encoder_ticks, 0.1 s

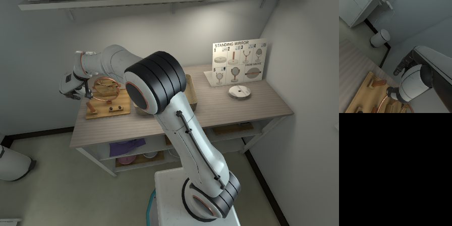R joints -39 32 82 27 36 -90, 609 524 961, 33 3 -94, 4 100 4, 24, tips 21 35 177, 21 98 178, 9 62 106, -14 57 94, -30 56 85. Torso joints 468. Base. Camera 14 146 1526, 59 -10 -80, -16 -99 0
1609,2409,2980,2355,2461,1022,24,21,35,177,21,98,178,9,62,106,-14,57,94,-30,56,85,468,0,0,2048

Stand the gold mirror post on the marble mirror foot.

1609,2417,2974,2357,2460,1021,23,21,35,176,21,98,178,9,62,105,-14,56,94,-30,56,85,468,0,0,2048
